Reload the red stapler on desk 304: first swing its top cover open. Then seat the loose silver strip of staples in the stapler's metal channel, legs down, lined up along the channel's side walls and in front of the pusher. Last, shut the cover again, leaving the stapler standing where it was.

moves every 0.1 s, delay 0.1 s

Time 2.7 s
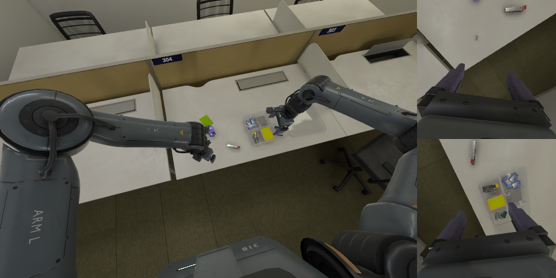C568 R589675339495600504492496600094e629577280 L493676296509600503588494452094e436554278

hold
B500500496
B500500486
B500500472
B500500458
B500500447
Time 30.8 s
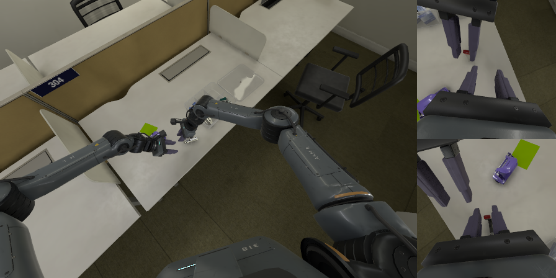C568 R458688327448584484471500596026e554601302 L454685311556581516528500404041e380588245

hold
hold
hold
hold
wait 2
R503500501499500504500
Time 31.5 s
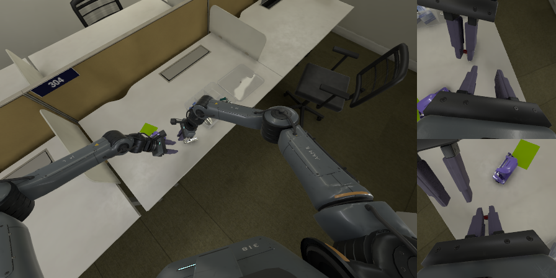C568 R458688327448584484471500596014e554601302 L454685311556581516528500404041e380588245

R506500502497500508500e516511497
R509500503496500511500
R510500503496500515500
R511501503495500516500
R513502504495500515500
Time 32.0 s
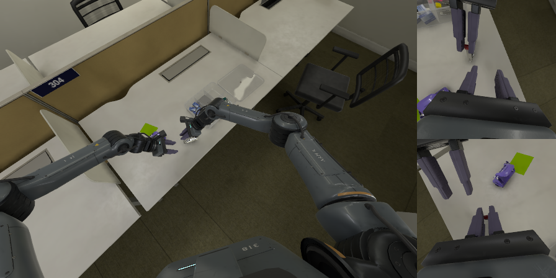C568 R462688328432570480471500596014e563607301 L454685311556581516528500404041e380588245

R513504504497500509500
R514507504
R514509504500500500500
R515511504
R513512503
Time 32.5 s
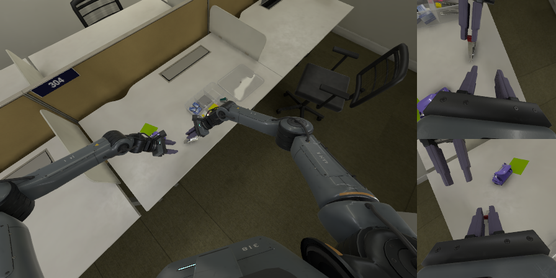C568 R470691330424561477471500596014e570610298 L454685311556581516528500404041e380588245

R512513503
R511515503
R509515502
R506512502
R504510501
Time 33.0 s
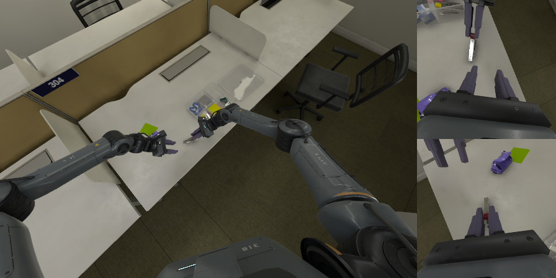C568 R476698332424561477471500596014e570612297 L454685311556581516528500404041e380588245

R503508501
R502507500
R502506500
R501504500
R501503500
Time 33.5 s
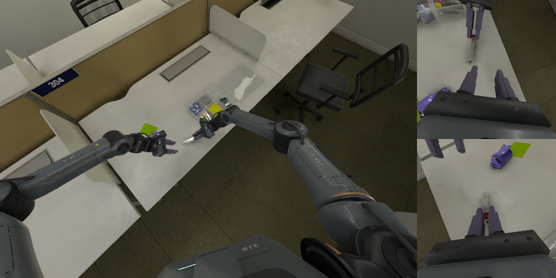C568 R477702332424561477471500596014e568614297 L454685311556581516528500404041e380588245

R501503500
R501503500
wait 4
R500501500500500500520
hold
hold
hold
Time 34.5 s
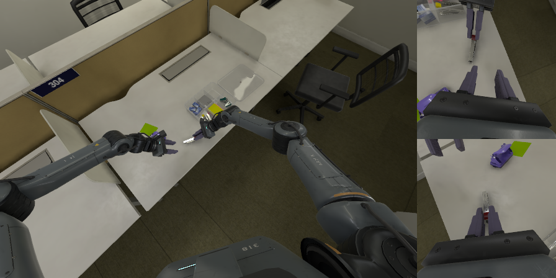C568 R478703333424561477471500596019e567614296 L454685311556581516528500404041e380588245

R499500500
hold
R504495502501500498511
R512488504502500494500
R520480507502500492515
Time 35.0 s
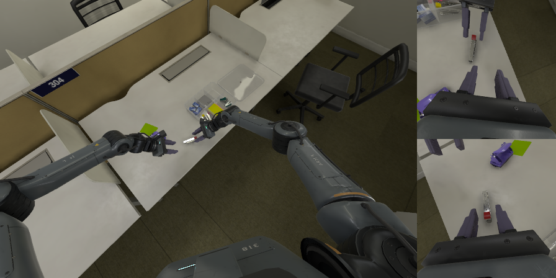C568 R478702333425562477471500596045e568613297 L454685311556581516528500404041e380588246

R525472508502500493500
R526470508502500495500
R523472507
R518476505
R514481504
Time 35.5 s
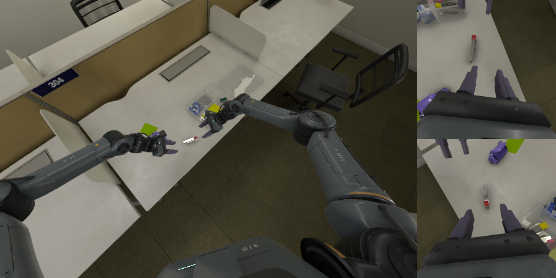C568 R491688337432571480472500596060e584603300 L454685311556581516528500404041e380588245

R509488503
R504495501
hold
hold
hold
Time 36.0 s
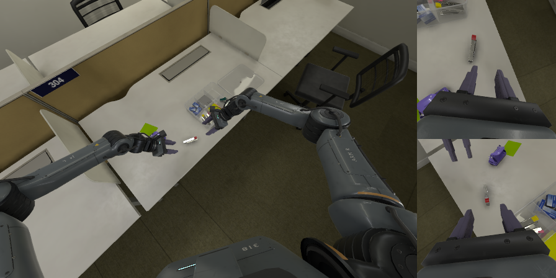C568 R495682338432571480471500596060e588600300 L454685311556581516528500404041e380588245

hold
hold
hold
hold
hold
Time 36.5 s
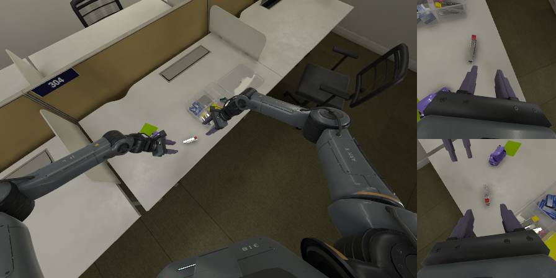C568 R495682338432571480471500596060e588600300 L454685311556581516528500404041e380588245

hold
hold
hold
hold
hold
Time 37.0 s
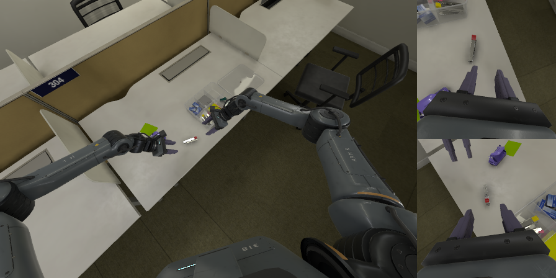C568 R495682338432571480471500596060e588600300 L454685311556581516528500404041e380588245

done
